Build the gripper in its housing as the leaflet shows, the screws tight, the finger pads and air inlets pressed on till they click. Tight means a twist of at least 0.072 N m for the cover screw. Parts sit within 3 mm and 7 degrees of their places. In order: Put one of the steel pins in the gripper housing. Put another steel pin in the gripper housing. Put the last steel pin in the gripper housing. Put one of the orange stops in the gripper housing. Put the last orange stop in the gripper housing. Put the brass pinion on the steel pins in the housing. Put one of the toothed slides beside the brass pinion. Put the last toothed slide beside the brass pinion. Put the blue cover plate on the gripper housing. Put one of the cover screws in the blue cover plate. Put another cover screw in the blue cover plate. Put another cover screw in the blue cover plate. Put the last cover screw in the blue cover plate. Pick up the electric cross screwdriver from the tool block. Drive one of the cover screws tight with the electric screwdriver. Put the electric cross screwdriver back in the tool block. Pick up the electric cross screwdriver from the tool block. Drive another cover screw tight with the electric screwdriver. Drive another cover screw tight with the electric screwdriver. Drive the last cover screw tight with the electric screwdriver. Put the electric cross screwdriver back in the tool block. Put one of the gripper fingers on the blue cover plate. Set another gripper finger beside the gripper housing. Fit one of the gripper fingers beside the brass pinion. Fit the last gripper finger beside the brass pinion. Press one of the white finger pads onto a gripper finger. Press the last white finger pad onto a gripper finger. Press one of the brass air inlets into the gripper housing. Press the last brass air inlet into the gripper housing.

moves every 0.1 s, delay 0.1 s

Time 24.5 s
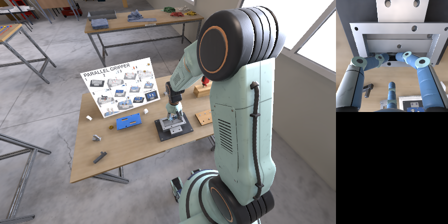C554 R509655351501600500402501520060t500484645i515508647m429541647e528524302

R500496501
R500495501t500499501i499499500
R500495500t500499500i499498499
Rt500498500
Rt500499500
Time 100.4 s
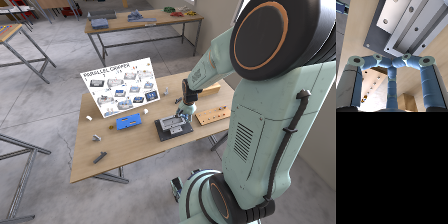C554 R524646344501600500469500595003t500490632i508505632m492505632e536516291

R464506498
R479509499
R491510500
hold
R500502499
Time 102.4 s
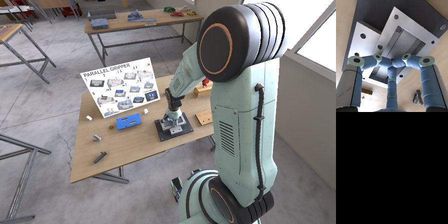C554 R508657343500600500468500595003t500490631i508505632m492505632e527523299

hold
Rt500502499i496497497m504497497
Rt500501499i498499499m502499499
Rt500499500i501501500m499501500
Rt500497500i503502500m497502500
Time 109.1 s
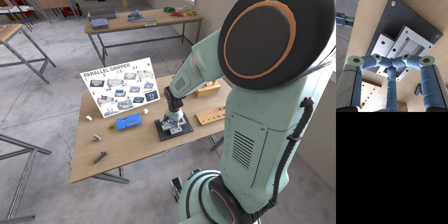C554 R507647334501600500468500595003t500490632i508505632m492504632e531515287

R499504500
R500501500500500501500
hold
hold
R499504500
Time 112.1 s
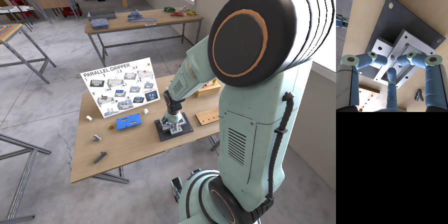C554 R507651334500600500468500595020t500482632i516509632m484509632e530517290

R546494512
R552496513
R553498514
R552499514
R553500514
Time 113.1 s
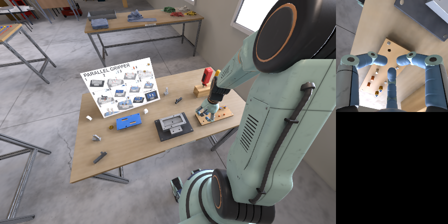C554 R561649348499600500468500595020t500482632i516509632m484509632e550518295

R539509510
R524511507
R510511503
R503507501
hold
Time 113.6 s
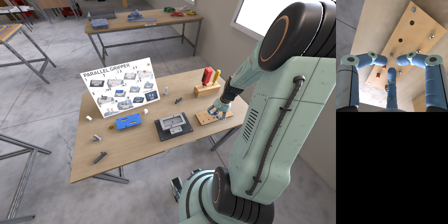C554 R578654352499600500468500595020t500482632i516509632m484509632e558523303

hold
hold
R499506500
R499512500
R500514500
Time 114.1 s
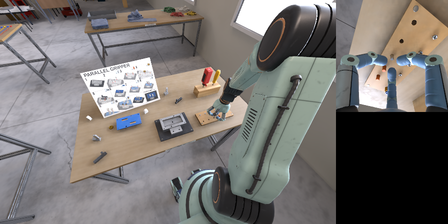C554 R578656352500600500468500595020t500482632i516509632m484509632e558523303

R500513500
R500508500
hold
hold
hold
Rt500505500i496498500m504498500
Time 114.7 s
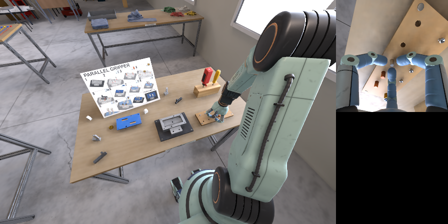C554 R578660352500600500468500595020t500482632i516509632m484509632e559526307

hold
hold
Rt500504500i496498500m504498500
Ri496498500m504498500
Rt500504500i496498500m504498500
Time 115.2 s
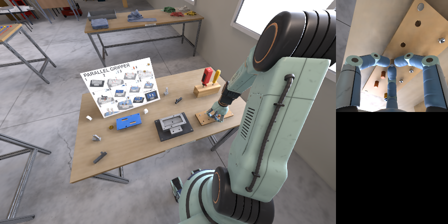C554 R578660352500600500468500595010t500488632i511507632m489506632e559526307

Rt500504500i496497500m504498500
Rt500499500i500499500m500499500
Rt500501499i498498498m503498498
Rt500503497i495497495m505497495
R500497500i494497495m506497495
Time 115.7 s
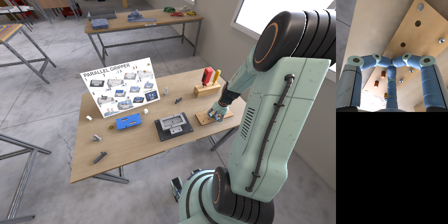C554 R578660352500600500468500595005t500489632i509505632m491505633e559526307

R500492500t500504497i494497496m506497496
R498487500t500504498
R496484501
R485482500
R469482500
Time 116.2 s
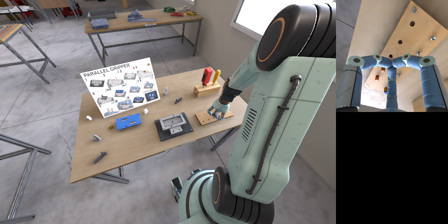C554 R575653352500600500468500595003t500490632i508505632m492505632e556522302

R456484500
R449488500
R447491500500500500500
R447493501
R447494500
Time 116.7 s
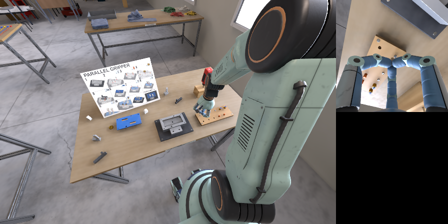C554 R551647352501600500468500595003t500490632i508505632m492505632e547518296

R446496500
R446497501
R445499501
R449502500
R456505500
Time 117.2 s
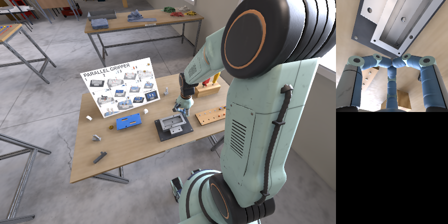C554 R521645353501600500468500595003t500490632i508505632m492505632e536519295

R467507501
R484509500
R495509500
hold
R500501500
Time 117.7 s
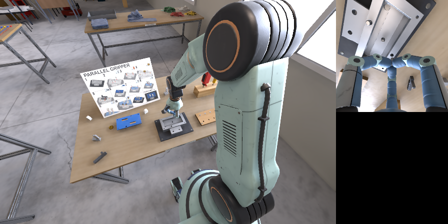C554 R509649353501600500468500595003t500490632i508505632m492505632e530522299

hold
hold
R501504500
R501508500
R500508500499500501500
R500506500
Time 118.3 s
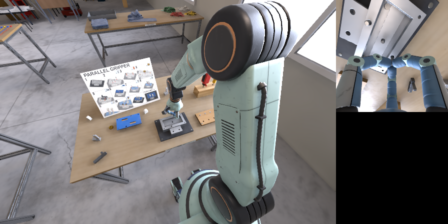C554 R510652353500600500468500595003t500490632i508505632m492505632e529523300

R500506500500500500500
R500507500
R500506500
R500505500
R500503500
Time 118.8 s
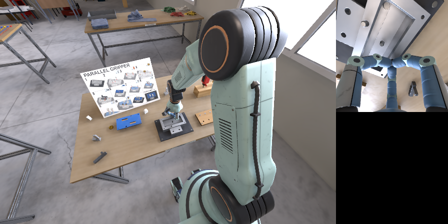C554 R510655353500600499468501595003t500490632i508505632m492505632e529525302

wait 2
Rt500503498i496498498m504498497
Rt500501499i499499499m501499499
Rt500499500i501500500m499500500
Rt500497500i503502500m497502500
Rt500495500i504503500m496503500
Rt500492500i507504500m493504500
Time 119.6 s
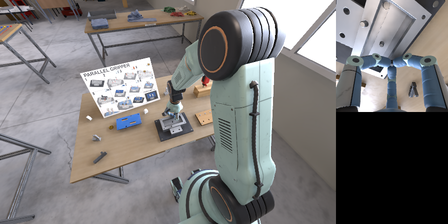C554 R510655353500600500468500595009t500487632i511507632m489506632e529525302

Rt500495500i505503500m495503500
Rt500497501
R500499500
R500494500i500500501
R501489500m500500501
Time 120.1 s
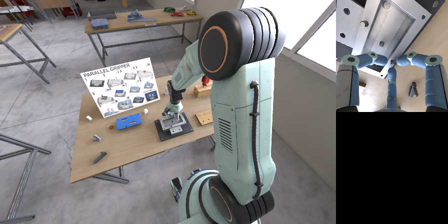C554 R510654353500600499468500595020t500482633i516510632m485509632e529524302

R508488501
R518489501
R531491501
R542493502
R547495502
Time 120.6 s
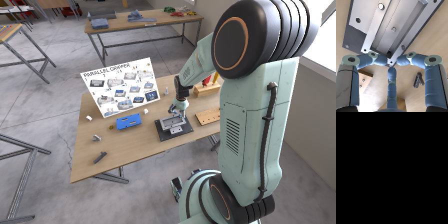C554 R520649353500600500468500595020t500482633i516509633m485509633e533521299

R550497502
R550498502
R550499502
R550500502
R550500502
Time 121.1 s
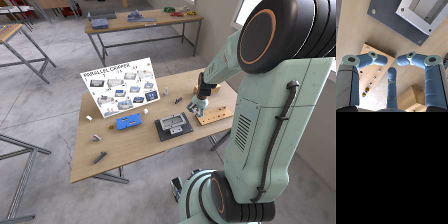C554 R548647354499600499468500595020t500482633i516509633m485509633e544519297

R550501502
R550502502
R550503502
R548505502
R542506502
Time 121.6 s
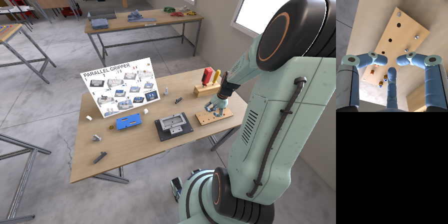C554 R575648355499600499468500595020t500482633i516509633m485509633e555521300

R533508502
R520509501
R508509501501500499500
R501506500
hold
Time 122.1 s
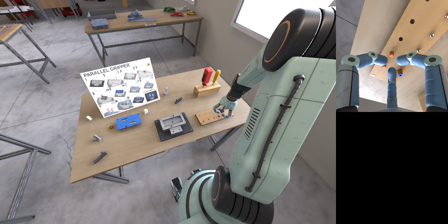C554 R588653355499600500468500595020t500482633i516509633m485509633e562525304

R500500500
hold
R500501500
R500506500
R500512500
R500514500
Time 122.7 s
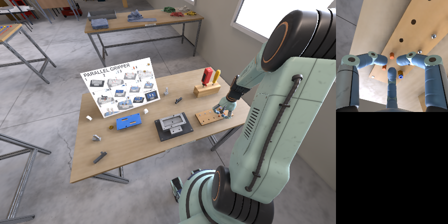C554 R588655355500600500468500595020t500482633i516509633m485509633e562525305

R500513500
R500507500500500499500
hold
hold
Rt500505500i495497500m505497500
